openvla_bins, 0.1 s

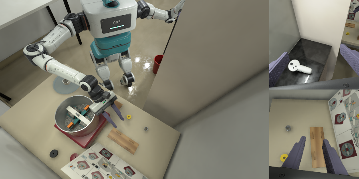R -89 174 675, 45 78 43, -67 62 -42, 43. L 347 -369 805, -12 99 3, -99 -12 -9, 128. Base. Camera 1627, 8 -49 -87

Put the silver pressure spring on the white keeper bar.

142 133 139 126 131 129 85 128 128 128 128 128 128 255 128 128 128
